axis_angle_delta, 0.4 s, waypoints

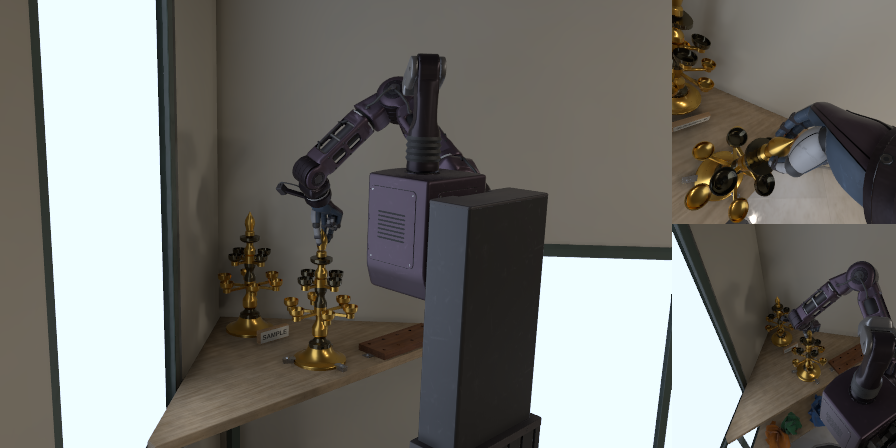R 458 -121 316, 1 0 -100, 37 -93 0, 24, tips 12 22 104, 20 59 105, 5 58 105, -8 36 47, -18 35 43. Base. Camera -804 1033 704, 71 -68 -20, -69 -73 2

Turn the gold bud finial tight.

position: 0.1 -0.2 -0.1; rotation: -0.01 0.00 1.00 25.0; gripper: 3.7; thumb: 0.1 -0.8 0.0; index: 0.0 0.6 0.0; middle: 0.0 0.6 0.0; ring: 0.0 -0.1 0.4; little: 0.0 -0.1 0.3
base: 0.0 0.0 0.0
